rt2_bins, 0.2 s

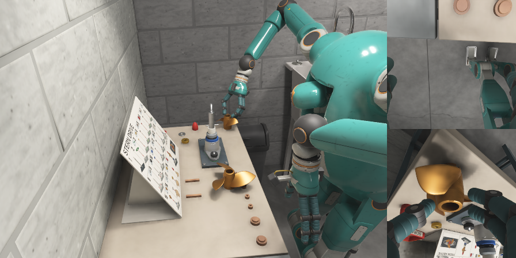R 340 -362 871, 38 34 -86, -67 74 -1, 38, tips 0 -28 146, 12 27 147, -12 27 146. L 276 307 907, 0 0 -100, 0 -100 0, 126, tips 0 75 145, 12 -74 147, -12 -74 147. Base. Camera 535 842 1453, -2 -88 -47, -100 5 -5

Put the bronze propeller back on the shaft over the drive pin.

0 130 129 125 128 128 128 178 128 128 128 128 128 128 128 128 128 128 128 128 128 128 128 0 128 128 128 128 128 128 128 128 128 128 128 128
